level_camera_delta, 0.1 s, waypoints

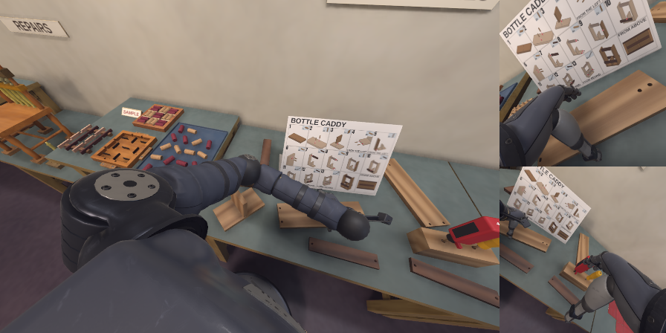R 546 331 13, 0 100 0, 20 0 98, 96, tips 15 -12 123, 21 106 124, 4 106 125, -13 107 122, -28 104 102. L 283 596 266, 9 99 7, 2 6 -100, 96, tips 15 18 120, 21 -111 121, 4 -112 122, -12 -112 119, -28 -110 99. Base. Head 40 51. Camera 647, 0 77 63, 100 0 0

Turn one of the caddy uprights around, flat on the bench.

R500500500501500500500t500500500 L500506501499501501500t500499501i500500501m500500500r500500500l499499499 B500500500 E495501
